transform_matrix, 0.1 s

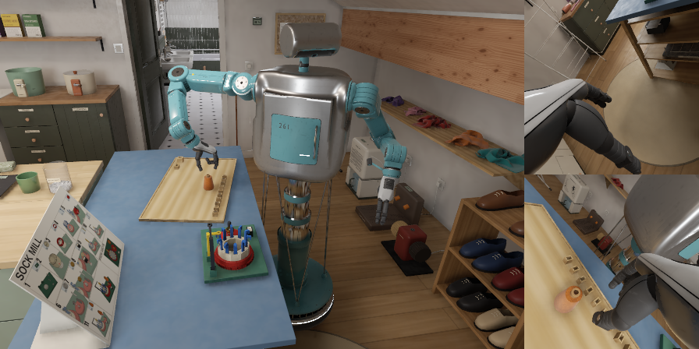R 182 -365 137, -3 -2 -100, -63 78 0, 31, tips 15 15 124, 15 79 125, 7 44 74. L 192 366 89, -14 -3 -99, -99 -5 14, 96, tips 15 12 123, 21 -106 124, 4 -106 125. Base. Camera 1375 311 794, -84 -30 -45, -34 94 1
right matrix: -0.775 -0.632 -0.027 0.182 -0.631 0.775 -0.024 -0.365 0.036 -0.001 -0.999 0.137; gripper: 0.031; thumb: 0.015 0.015 0.124; index: 0.015 0.079 0.125; middle: 0.007 0.044 0.074
left matrix: 0.050 -0.989 -0.142 0.192 -0.998 -0.046 -0.034 0.366 0.027 0.144 -0.989 0.089; gripper: 0.096; thumb: 0.015 0.012 0.123; index: 0.021 -0.106 0.124; middle: 0.004 -0.106 0.125
base: 0.000 0.000 0.000

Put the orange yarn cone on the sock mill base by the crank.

right matrix: -0.620 -0.784 -0.002 0.152 -0.784 0.620 -0.009 -0.382 0.009 -0.004 -1.000 0.115
left matrix: 0.050 -0.988 -0.143 0.192 -0.998 -0.046 -0.033 0.366 0.026 0.144 -0.989 0.089
